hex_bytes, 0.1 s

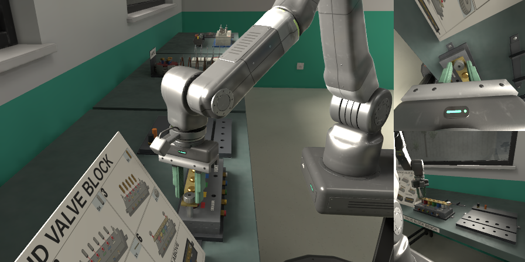R -19 396 594, 0 100 0, -89 0 45, 35. Base. Camera 1316, 0 40 92, 100 1 0

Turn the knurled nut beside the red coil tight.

800800800800800800A3F800800800
